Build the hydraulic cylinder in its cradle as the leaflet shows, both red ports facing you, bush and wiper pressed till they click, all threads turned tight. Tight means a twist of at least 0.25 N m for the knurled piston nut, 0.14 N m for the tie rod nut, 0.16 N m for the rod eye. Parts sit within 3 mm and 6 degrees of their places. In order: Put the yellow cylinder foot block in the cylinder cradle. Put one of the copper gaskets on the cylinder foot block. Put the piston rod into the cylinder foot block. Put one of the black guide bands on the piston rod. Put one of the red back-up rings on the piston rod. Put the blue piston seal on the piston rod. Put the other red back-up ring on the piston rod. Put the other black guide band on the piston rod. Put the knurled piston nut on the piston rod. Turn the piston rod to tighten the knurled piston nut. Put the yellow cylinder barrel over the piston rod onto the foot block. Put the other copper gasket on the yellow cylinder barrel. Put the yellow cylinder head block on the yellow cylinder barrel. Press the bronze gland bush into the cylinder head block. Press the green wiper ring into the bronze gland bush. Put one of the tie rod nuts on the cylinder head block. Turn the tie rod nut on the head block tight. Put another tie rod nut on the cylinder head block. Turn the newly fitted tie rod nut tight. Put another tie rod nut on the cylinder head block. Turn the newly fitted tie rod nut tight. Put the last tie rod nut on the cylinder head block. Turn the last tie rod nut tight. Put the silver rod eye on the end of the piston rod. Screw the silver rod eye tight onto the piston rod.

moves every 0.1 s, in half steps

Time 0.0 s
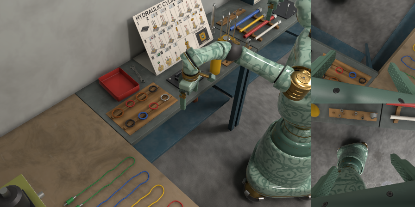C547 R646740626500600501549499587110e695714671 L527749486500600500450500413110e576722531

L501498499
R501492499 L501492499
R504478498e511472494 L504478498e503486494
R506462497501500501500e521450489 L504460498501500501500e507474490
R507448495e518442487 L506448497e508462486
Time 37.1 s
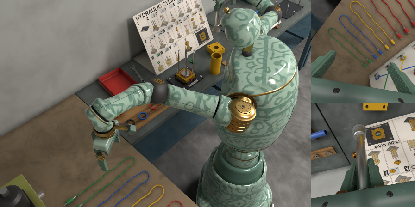C547 R582759675479594526428503431021e646735618 L453732406500600500473500404110e493709457

R432440397500438503500
R432440394500436503500e488486510
R432438394500438500500e479488516
R432438394500438500500e467482524
R432440394500438500500
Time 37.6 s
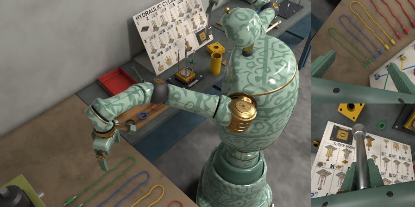C547 R564745647468594509477502403021e642731622 L453732406500600500473500404110e493709457

R435440394500438503500
R438440394499438501500
R438440394500438500500
R436440395500436500500
R438442394499436501500
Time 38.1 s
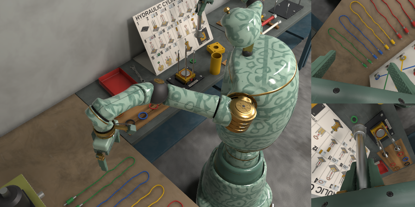C547 R547730619469594489534500406021e624723630 L453732406500600500473500404110e493709457

R440448391499438501500
R444462386500446500500e404470512
R447482386500456500500e410470507
R458520401500472500500e435486503
R469558425501486499500
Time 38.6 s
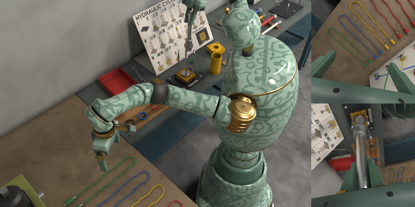C547 R532729591475594477567500426021e601716634 L453732406500600500473500404110e493709457

R486592460
R497612486
R504618498
R504612501
R503588500
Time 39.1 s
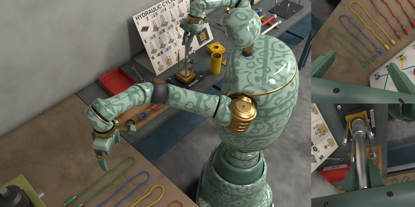C547 R531761588475594476568500427021e607723634 L453732406500600500473500404110e493709457

R503558500
R504526498
hold
hold
hold
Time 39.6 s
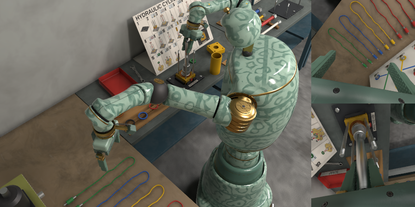C547 R531767588476594477568499427021e608725634 L453732406500600500473500404110e493709457

R500502497500500503500
R498512496
R500512497
R501508499500500500500
R503502500
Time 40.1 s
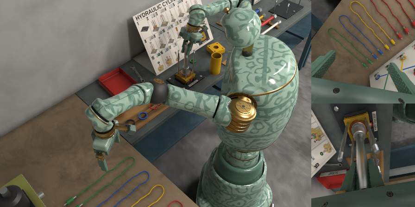C547 R530770587474594476568500427021e609725634 L453732406500600500473500404110e493709457

hold
hold
hold
R501502499501500499519
hold
hold
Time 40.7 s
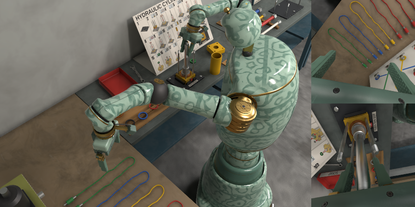C547 R531770587474594477568501427040e609725634 L453732406500600500473500404110e493709457

hold
R500484500
R501458499
R501426499
R503396500
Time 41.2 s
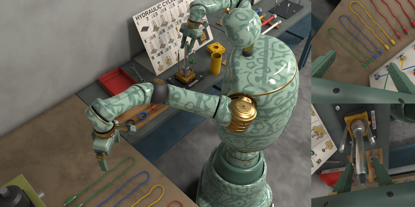C547 R531762587474594477568501427040e608724634 L453732406500600500473500404110e493709457

R503394500
R501418499
R501452499
R501480499
Re503492503
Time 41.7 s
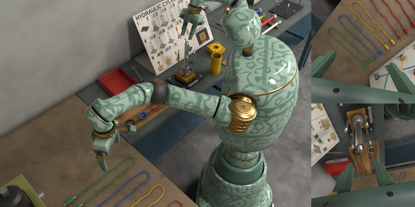C547 R531743587474594477568501427040e602721634 L453732406500600500473500404110e493709457

hold
R500498500499500501500
hold
hold
B500500495
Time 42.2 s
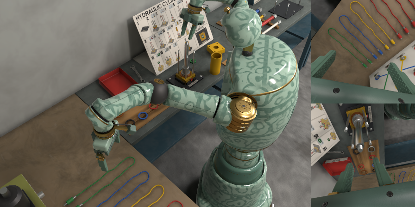C547 R531743587474594477568501427040e603720634 L453732406500600500473500404110e493709457

B500501481
B501503465
B501503456
B501503459
B501502474
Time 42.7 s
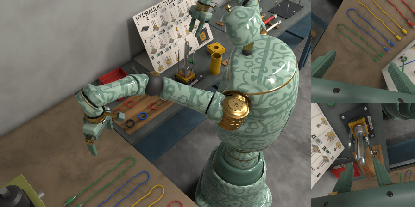C547 R542743594471594480559501419040e619720632 L443732424500600500462500408110e489709469

hold
hold
hold
R503500500
hold
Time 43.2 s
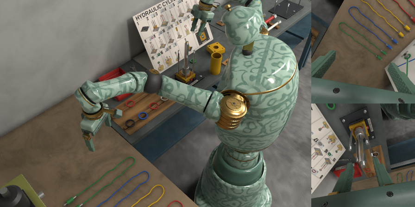C547 R543743595471594480558501418040e621720631 L442732426500600500460500408110e489709471

hold
hold
L491500486475504501460
L482500472448512501460e497566519
L475500474426522497460e500594524
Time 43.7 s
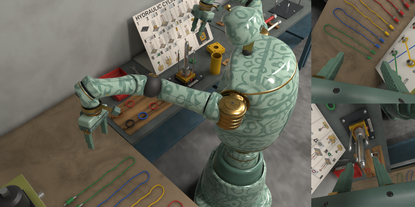C547 R543744595471594480558501418040e621720631 L439732422499597475455477414068e488715473

L471494479411530494487e505618521
L469490493403536487500e515630514
L468486508403538481500e523626508
L467486524406540478500
L465484538407542474500
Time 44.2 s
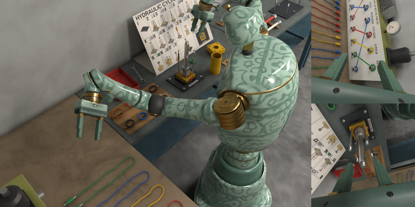C547 R543744595471594480558501418040e621720631 L430730424489543410427435478064e493748476

L465484552408540470500
L467486562407538468500
L466488569407534468500
L468490576404532469500
L471494585403528470500
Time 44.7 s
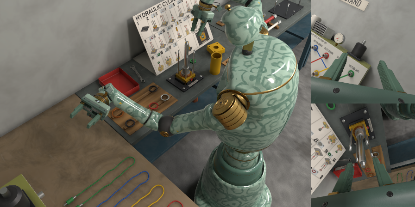C547 R543743595471594480558501418040e621720631 L421726442459468414417475549064e504773468

L474498590401524471500
L477502596400520473500
L480508601397518476500
L486516604396516483500
L490522605395514487500
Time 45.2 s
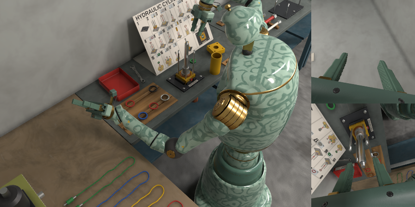C547 R543743595471594480558501418040e621720631 L415729470437426477428546552064e511785448

L496528605395510490500
L501536605394508494500
L506544603392508502500
L510550596394508506500
L514556589396506510500
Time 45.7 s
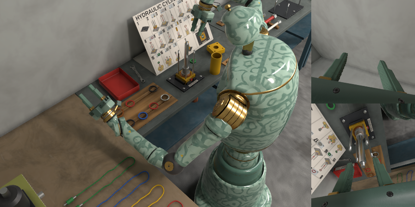C547 R543743595471594480558501418040e621720631 L415741498436443551430572493064e508781426

L519562583394506514500
L524566574395506520500
L528572564395506523500
L533576552396506527500
L536578541399506532500
